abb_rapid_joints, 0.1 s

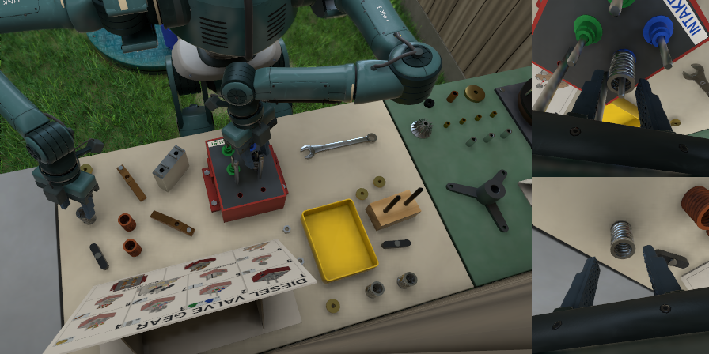R joints 85 99 -103 130 -116 71 -107, 318 -432 67, 20 -16 -97, 59 81 -1, 52. L joints 95 5 -98 116 -98 93 -39, 322 -23 127, 23 13 -97, -50 87 0, 39. Torso joints 393. Base. Camera 711 -156 881, -40 16 -90, 28 96 5
T_ROB_R: MoveAbsJ [85.0,98.7,-103.2,129.8,-115.9,71.4,-107.3], vmax, fine, tool0;
T_ROB_R: g_MoveTo 51.6;
T_ROB_L: MoveAbsJ [95.2,4.8,-97.9,115.6,-98.2,92.7,-39.0], vmax, fine, tool0;
T_ROB_L: g_MoveTo 38.6;
Set_torso [393.5];
Set_base [0.0,0.0,0.0];

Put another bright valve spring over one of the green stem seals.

T_ROB_R: MoveAbsJ [82.5,95.9,-105.4,127.5,-118.9,67.8,-105.0], vmax, fine, tool0;
T_ROB_L: MoveAbsJ [100.3,6.5,-91.4,115.6,-91.2,96.6,-42.4], vmax, fine, tool0;
